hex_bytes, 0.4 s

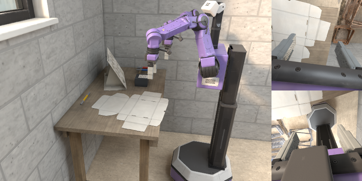R 236 465 1587, 0 100 0, 27 0 96, 94. L 97 460 1202, 0 100 0, -27 0 -96, 94. Base. Camera 801, 0 43 90, 100 0 0

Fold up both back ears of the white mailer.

7FF7F68078008008000008048057FB80080080000094081BA37
